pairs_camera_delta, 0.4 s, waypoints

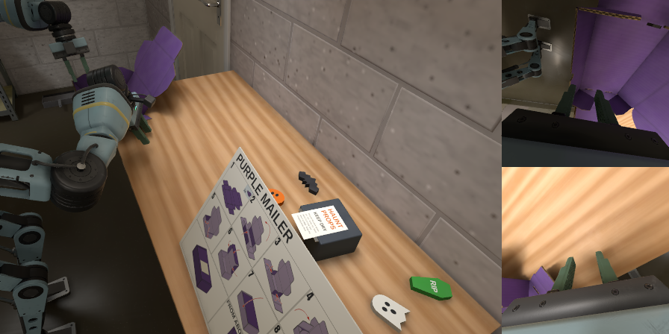R -321 -99 978, 22 57 79, 8 80 -60, 39. L -593 -316 1123, 21 90 39, 86 -36 36, 36. Base. Camera 677, 6 -74 -67

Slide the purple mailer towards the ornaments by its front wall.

R: position x=-1 y=-14 z=-22 rotation rx=+0.5 ry=+8.5 rz=+30.2 grip=+62 | L: position x=-42 y=+25 z=+45 rotation rx=-3.1 ry=+1.3 rz=-2.4 | base forward=+0 left=+0 turn_left=+0.0
